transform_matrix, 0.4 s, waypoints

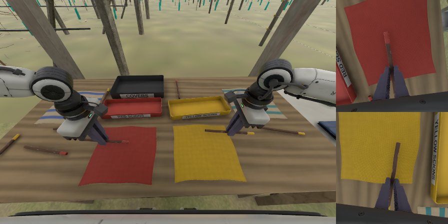R 397 -262 62, 0 -1 -100, 100 -8 0, 11. L 356 254 63, -1 1 -100, -100 6 1, 11. Base. Head 0 49. Camera 148 0 468, 66 0 -75, 0 -100 0
right matrix: 0.078 0.997 -0.003 0.397 0.997 -0.078 -0.007 -0.262 -0.007 -0.002 -1.000 0.062; gripper: 0.011
left matrix: -0.060 -0.998 -0.007 0.356 -0.998 0.060 0.012 0.254 -0.011 0.008 -1.000 0.063; gripper: 0.011
base: 0.000 0.000 0.000
head: 0.000 0.851

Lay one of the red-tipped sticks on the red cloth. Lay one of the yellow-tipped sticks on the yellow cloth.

right matrix: 0.006 1.000 -0.001 0.414 1.000 -0.006 0.003 -0.179 0.003 -0.001 -1.000 0.046; gripper: 0.008
left matrix: 0.003 -1.000 0.005 0.397 -1.000 -0.003 0.001 0.199 -0.001 -0.005 -1.000 0.046; gripper: 0.009
head: 0.002 0.851
